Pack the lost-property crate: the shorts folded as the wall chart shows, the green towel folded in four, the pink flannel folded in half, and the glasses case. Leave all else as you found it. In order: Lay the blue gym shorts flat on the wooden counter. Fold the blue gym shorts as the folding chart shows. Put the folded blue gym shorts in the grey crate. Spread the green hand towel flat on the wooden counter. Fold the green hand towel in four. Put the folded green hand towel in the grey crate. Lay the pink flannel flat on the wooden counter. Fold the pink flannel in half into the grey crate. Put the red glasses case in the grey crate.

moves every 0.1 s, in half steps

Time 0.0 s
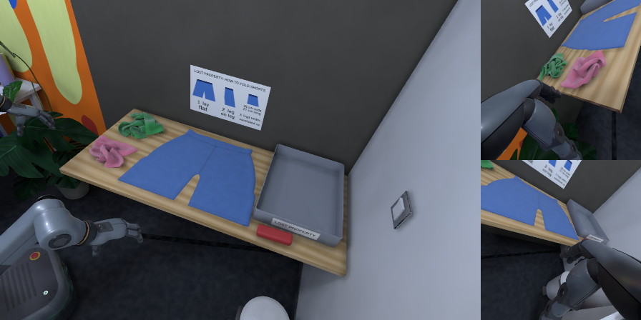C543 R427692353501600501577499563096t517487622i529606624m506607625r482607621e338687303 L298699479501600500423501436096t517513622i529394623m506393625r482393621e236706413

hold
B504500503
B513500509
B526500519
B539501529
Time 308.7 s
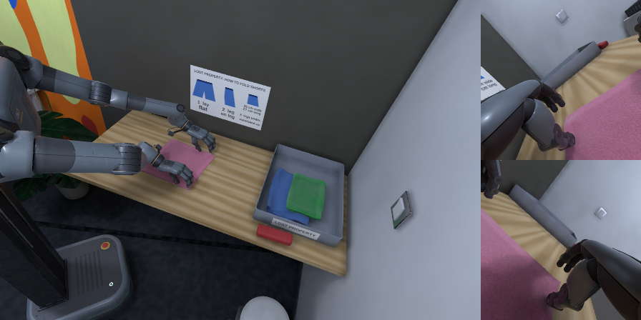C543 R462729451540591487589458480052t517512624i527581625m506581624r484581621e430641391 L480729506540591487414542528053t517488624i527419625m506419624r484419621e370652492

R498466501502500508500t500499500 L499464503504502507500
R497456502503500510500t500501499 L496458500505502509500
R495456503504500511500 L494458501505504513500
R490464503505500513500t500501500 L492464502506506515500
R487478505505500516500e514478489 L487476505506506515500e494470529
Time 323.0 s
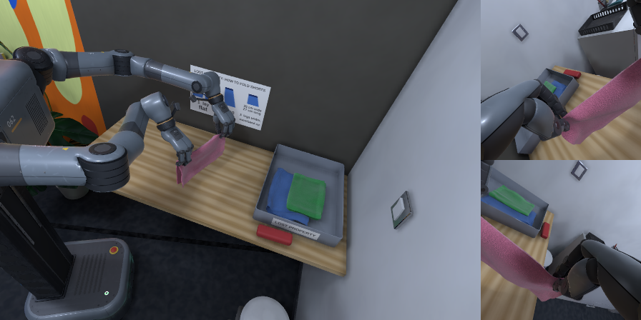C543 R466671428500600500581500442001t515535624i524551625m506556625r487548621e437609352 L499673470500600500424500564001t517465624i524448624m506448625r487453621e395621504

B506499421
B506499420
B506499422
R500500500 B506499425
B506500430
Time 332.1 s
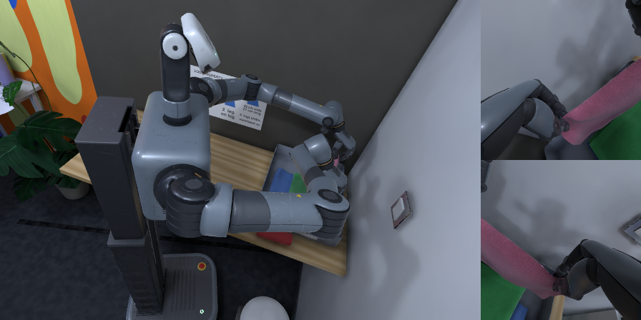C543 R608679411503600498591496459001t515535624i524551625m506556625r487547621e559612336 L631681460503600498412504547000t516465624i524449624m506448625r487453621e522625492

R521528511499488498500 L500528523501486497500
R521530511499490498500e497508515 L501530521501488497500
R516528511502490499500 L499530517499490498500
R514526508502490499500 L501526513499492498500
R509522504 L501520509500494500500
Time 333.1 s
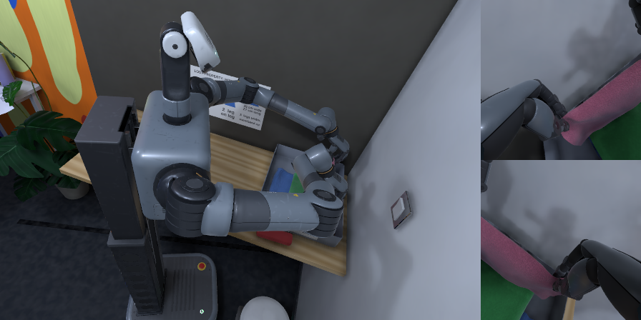C543 R614689415505600499596495471001t515535624i524551625m506556625r487547621e558617339 L631690465505600498407505536000t516465624i524449624m506448625r487452621e520628492

R500498500
hold
hold
hold
hold
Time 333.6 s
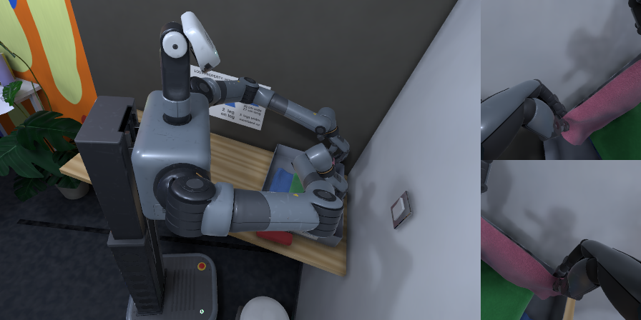C543 R614689415505600499596495471001t515535624i524551625m506556625r487547621e558617339 L631690465505600498407505536000t516465624i524449624m506448625r487452621e520628492

hold
hold
hold
hold
hold
hold
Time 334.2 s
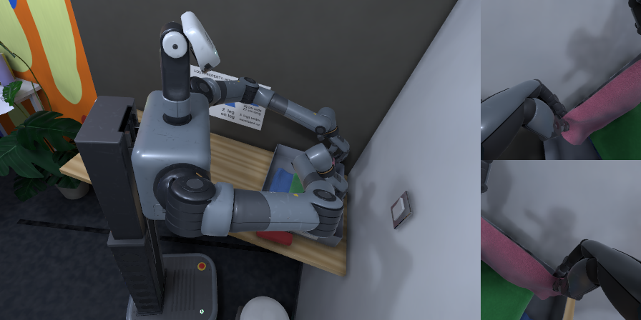C543 R614689415505600499596495471001t515535624i524551625m506556625r487547621e558617339 L631690465505600498407505536000t516465624i524449624m506448625r487452621e520628492

hold
hold
R497502499 L496504500
R494506501499500498500 L494508501499500498500
R492510502498500497500 L490510503
R489514504498500497500 L489514504500500496500
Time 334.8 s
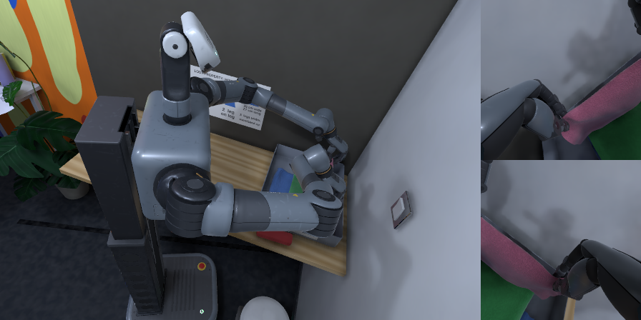C543 R613690415507600498595493471001t515535624i524551625m506556625r487547621e558617339 L630692466506600498407507536000t516465624i524449624m506448625r487452621e519629493

R485516506498500497500 L485518506500500496500
R482516506498500497500 L483518507498500497500
R480516505498500497500 L481518507498500497500
R480516505500500496500 L481516507500500496500
R478516506500500496500 L478516506500500496500
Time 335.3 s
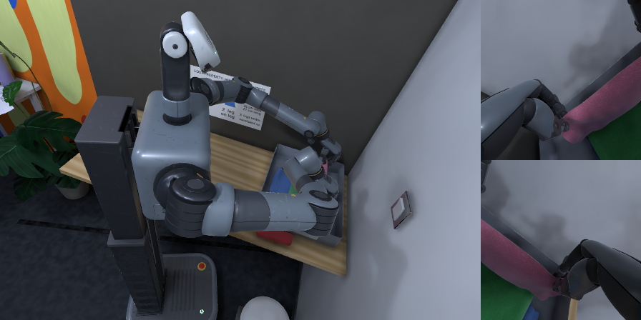C543 R609695417510599497595489471001t515535624i524551625m506556625r487547621e558620341 L625697468510599497407511536000t516465624i524449624m506448625r487452621e514631497

R476516507498500497500 L478514506498500497500
R477514509498498497500 L477514509498500497500e477500516
R477514509498500497500e499502510 L477514509500500496500e479498515
R478514506500500496500 L479516508500500496500
R478514506500500496500 L478516506498502497500
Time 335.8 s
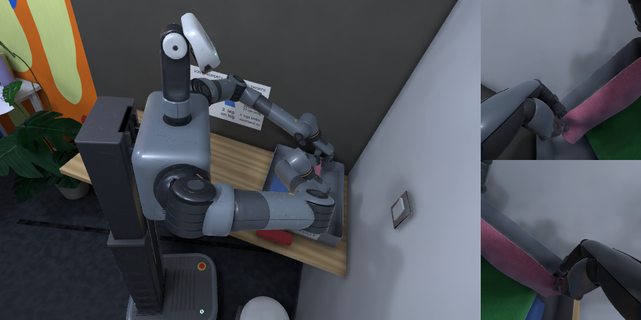C543 R603699419514599496595486471001t515535624i524551625m506556625r487547621e557622343 L619701470514599496408514535000t516465624i524449624m506448625r487452621e508632500

R478518506498500497500 L478516506498500497500
R479516508498500497500 L480516505498500497500
R481516507498500497500 L481518507498500497500
R480518505498500497500 L481518507500500496500
R480518505500500496500 L481518507500500496500
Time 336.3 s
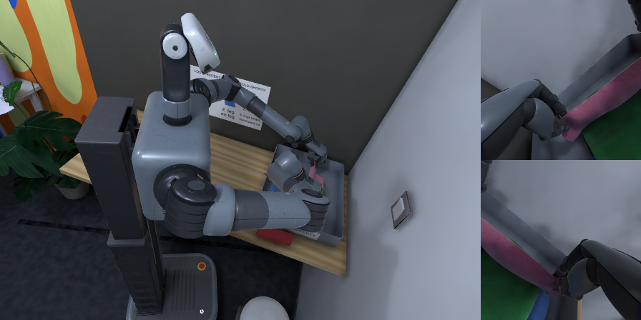C543 R597704420517598494594482471001t515536624i524551625m506556626r487547621e556625346 L613705471517598495408518536000t516465624i524449624m506448625r487452621e502633503

R480518505500500496500 L481518507498500497500
R481518507498498497500 L480518505498500497500
R481518507498500497500 L480518505498500497500
R480518505500500496500 L481520507500500496500
R480518505500500496500e495508515 L482520508500500496500
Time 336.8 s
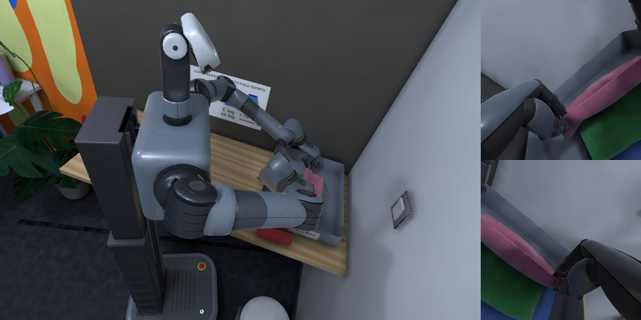C543 R592709422521598493593478471001t515536624i524551625m506556626r487547621e554629349 L608710473521598493409522535000t516465624i524448624m506448625r487452621e497636504

R482518506498500497500 L482520506
R482518506 L482518506499500498500
R481520504499500498500 L482520506499500498500
R482518506 L482520506499500498500
R481518507499500498500 L482520506499500498500
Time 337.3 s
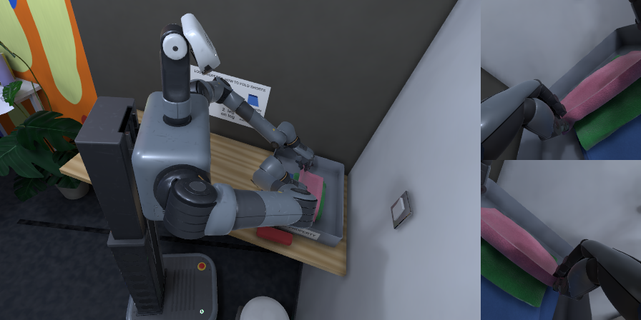C543 R587714424523597492593476472001t515536624i524551625m506556626r487547621e552632352 L604716474523597492409524535000t516465624i524448624m506448625r487452621e493639504

R482520506499500498500 L482518506501500497500
R484518505501500497500 L484518505
R486514504 L486516504499500498500
R488512503499498498500 L490512503
R492508502 L492508502499500498500
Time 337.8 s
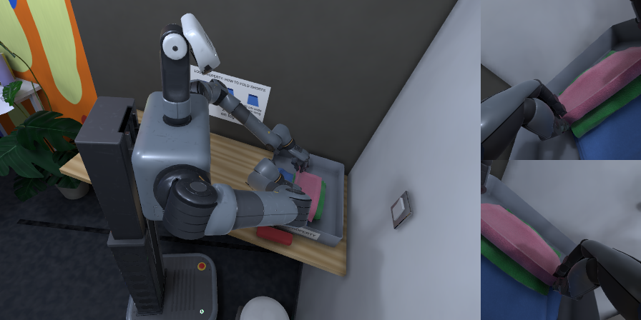C543 R584718425524597492593474472001t515536624i524551625m506556626r487547621e550636355 L600720476524597492410526535000t516465624i524448624m506448625r487452621e489641504

R496504500
hold
hold
R502500499
hold
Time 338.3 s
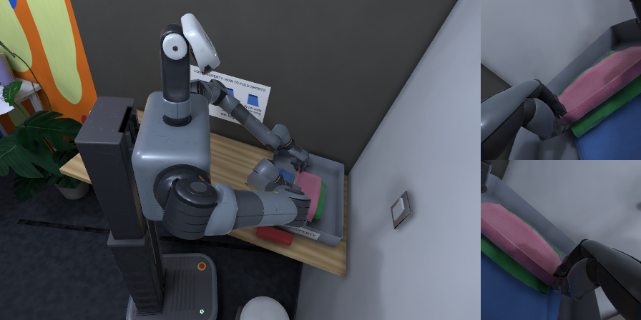C543 R583718425524597492593474472001t515536624i524551625m506556626r487547621e550636355 L600720476525597492410526535000t516465624i524448624m506447625r487452621e488642504

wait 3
L500502500
R497502499 L497504499
R497504499 L497504499
R498506501 L497504499
R497506502 L497506502
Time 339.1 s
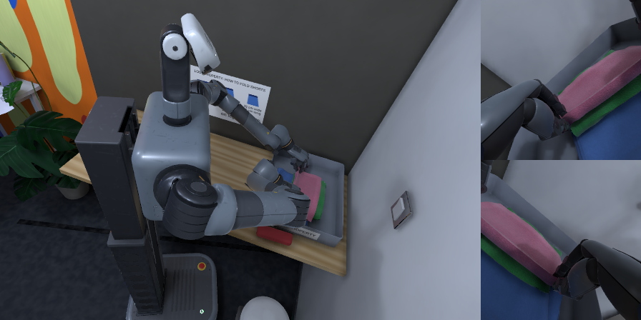C543 R583719425524597492593474472001t515536624i524551625m506556626r487547621e549637355 L600721476525597492410526535000t516465624i524448624m506447625r487452621e488642504

R496506500 L497506502
R496504500502502499500 L496506500
R496504500 L497506499
R496504500500500500500 L497504499
R497504499 L497504499
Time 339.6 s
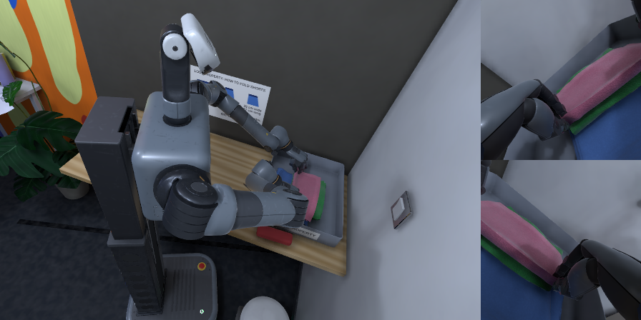C543 R582720425525597492592474471001t515536624i524551625m506556626r487547621e549638356 L599722476525597492410526535000t516465624i524448624m506448625r487452621e488643504

R498504501
hold
L500500500
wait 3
Rt506537482i498479490m500488494r500502500 Lt506464482i499518491m500512493r500498500
Rt503517493i500496497m500499497r499508500 Lt503483492i500503497m500499497r499492500
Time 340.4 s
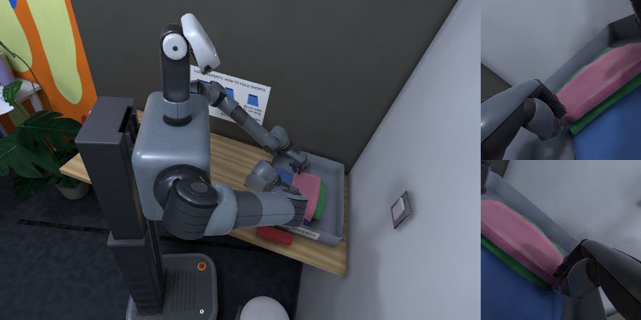C543 R582721425525597492592474472001t515536624i524551625m506556626r487547621e548638356 L599723476525597492410526535000t516465624i524448624m506447625r487452621e488643504

Rt502493500i501514501m500512499r498518501 Lt501506499i501485501m500484500r498482500
Rt501484500i502520500m500516499r498519500 Lt501515500i502480501m500481500r498481500
Rt502482500i502519499m500516500 Lt501518501i502480500m500483500r499488500
Rt500489500m500507500r499510499 Lt500512501i501490500m500492500r499491500
Rt500497500i500504499 Lt500503501i500497500m500498500
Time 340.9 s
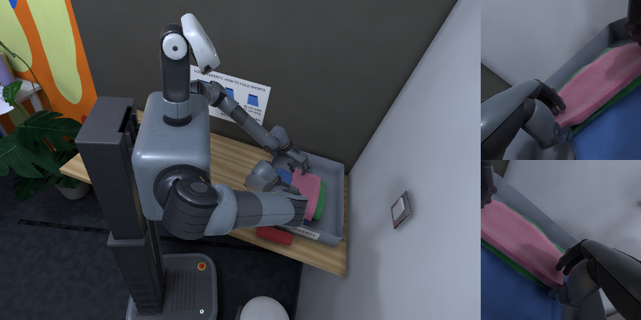C543 R582721425525597492592474472036t517520623i526573624m506574624r485569621e548638356 L599723476525597492410526535037t517480623i526426624m506426625r485431621e488643504

Li500501500m500501500
Ri500499500r500501500 L500498500t500499500
R500498500 Li500501500
L500498500
R499498498 L500498500
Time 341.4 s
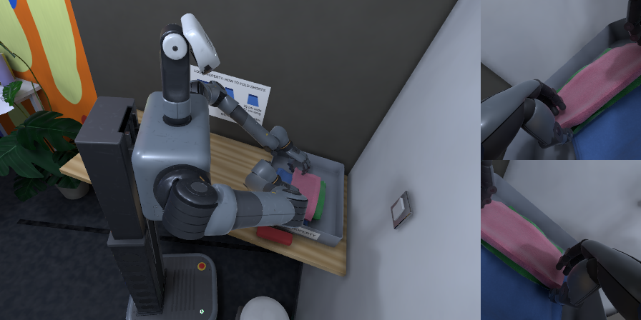C543 R582721425525597492592474472036t517520624i526573624m506573624r485573621e548638356 L599723476525597492410526535036t517479624i526427625m506427625r485428621e488643504

R499498498 L500496500
R500496500
hold
L499498498
R500498500e500492504
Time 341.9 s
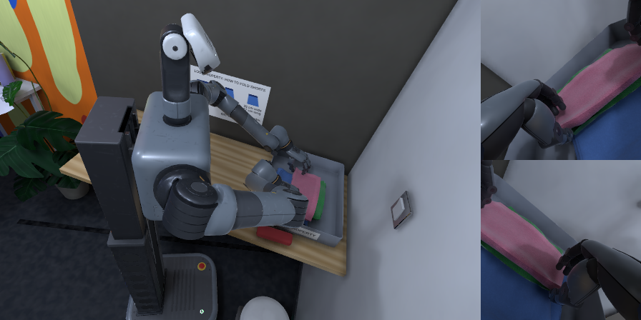C543 R582720425525597492592474472036t517520624i526573624m506573624r485573621e549638356 L598722476525597492410526535036t517479624i526427625m506427625r485428621e488643504

L500498500
L500498500
hold
R500498500
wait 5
R499492498t500494500i501506500m500506500r499506500 L500492500501500502500t500505500i501494500m500495500r499494500
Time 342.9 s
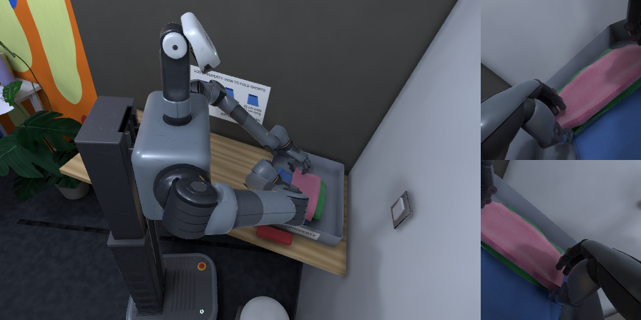C543 R582720425525597492592474472036t517520624i526573624m506573624r485573621e549637356 L599722476525597492410526535036t517479624i526427625m506427625r485428621e488642504

R499486498t500489500i501512500m500511500r499512500 L500484500t500511500i501489500m500489500r499488500
R500476500501500502500t500488500i501512500m500512500r499512500 L500476500501500502500t500512500i501488500m500488500r499487500
R500470500502500503500 L499470498500500504500t500509500
R502462499500500504500 L500460500500500504500
R502458499501500506500 L500456500503500505500
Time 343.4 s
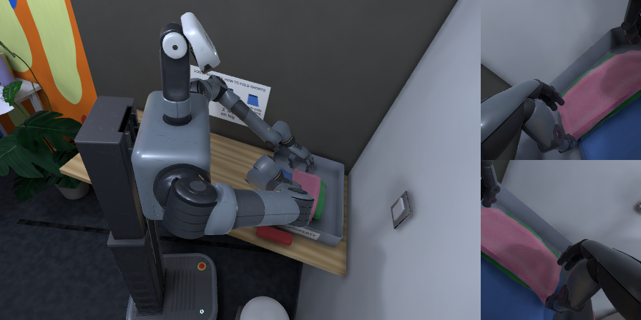C543 R582713425523597493593476472061t517508624i527586624m506586624r484586621e551633354 L598715476522597493409523535061t517492624i527414625m506414625r484414621e488637506

R502456499503500510500e517470481 L502454499503500510500
R499456498504500511500 L502454499503500512500
R502454499504500514500 L501454497504500514500
R502454499504500514500 L499456498505500513500
R500456500504500514500 L499454498505500513500
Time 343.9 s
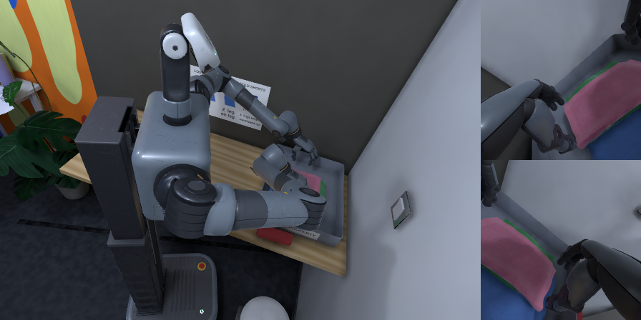C543 R582702425513599496595486471062t517508624i527586624m506586624r484586621e555626348 L599704476513599496408513536062t517493624i527414625m506414625r484413621e491626509

R498456501504500514500 L497456499504500514500
R500460500504500511500e509476483 L497460499504500514500
R500466500503500510500 L498464501504500511500
R498474501502500508500 L500472500502500508500
R500482500501500506500 L500482500501500506500
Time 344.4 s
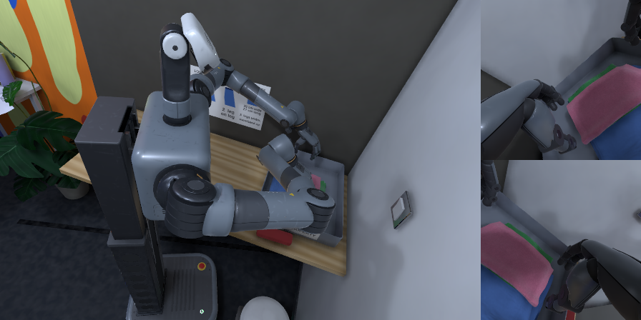C543 R581691425502600500596498471062t517508624i527586624m506586624r484586621e557622344 L598693476501600500407501536062t517493624i527414625m506414625r484413621e493620509

R500490500 L500490500
L500496500
hold
hold
R500500488t500498500i500502500m500502500r500502500 L496500493500504500500
